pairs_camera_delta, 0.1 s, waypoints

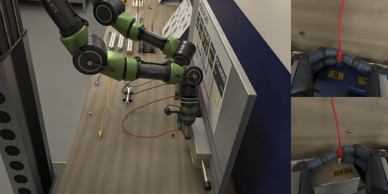R 145 131 1119, -5 68 73, -7 -74 67, 9, tips 0 -13 128, 12 12 130, -12 13 130. L 146 6 1295, -5 92 40, 6 -39 92, 9, tips 0 13 128, 12 -12 130, -12 -13 130. Base. Camera 826, 5 -81 -58

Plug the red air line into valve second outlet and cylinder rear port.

R: position x=+0 y=-5 z=-6 rotation rx=+0.1 ry=+0.2 rz=-0.2 grip=+14 thumb thumb_x=+0 thumb_y=-8 thumb_z=+2 index index_x=+0 index_y=+7 index_z=+1 middle middle_x=+0 middle_y=+6 middle_z=+1 | L: position x=+0 y=-7 z=-3 rotation rx=+0.4 ry=-0.5 rz=+0.4 grip=+14 thumb thumb_x=+0 thumb_y=+8 thumb_z=+2 index index_x=+0 index_y=-8 index_z=+1 middle middle_x=+0 middle_y=-7 middle_z=+1 | base forward=+0 left=+0 turn_left=+0.0
